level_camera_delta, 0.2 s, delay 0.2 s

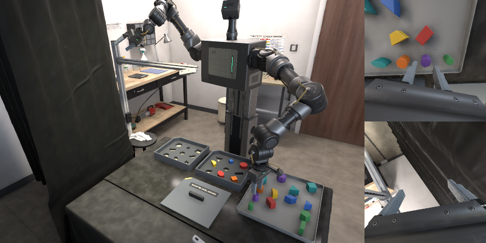R -380 158 1454, -86 50 7, -31 -41 -86, 110. L 318 744 806, 0 100 0, -77 0 -64, 40. Base. Camera 815, -2 43 90, 100 4 0

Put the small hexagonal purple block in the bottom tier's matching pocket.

R500500500 L500507500500500500500 B500500500
